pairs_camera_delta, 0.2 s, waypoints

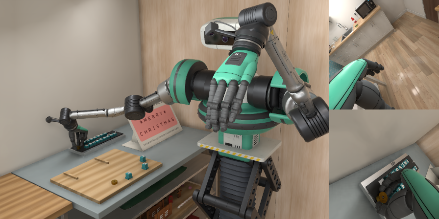R -442 188 1789, 4 96 29, 24 -29 93, 23, tips 16 28 123, 23 66 124, 6 66 124, -10 43 56, -22 42 51. L 128 13 737, 3 95 30, 61 -26 75, 96, tips 15 12 123, 21 -106 124, 4 -106 125, -13 -107 122, -28 -104 102. Base. Camera 728, -3 -96 -29

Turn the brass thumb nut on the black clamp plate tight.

R: position x=+0 y=+0 z=+2 rotation rx=-0.7 ry=-18.8 rz=-5.5 grip=-1 thumb thumb_x=+0 thumb_y=+1 thumb_z=+0 index index_x=+0 index_y=+0 index_z=+0 middle middle_x=+0 middle_y=+0 middle_z=+0 ring ring_x=+0 ring_y=-1 ring_z=+0 little little_x=+0 little_y=+0 little_z=+0 | L: position x=+1 y=+0 z=+1 | base forward=+0 left=+0 turn_left=+0.0
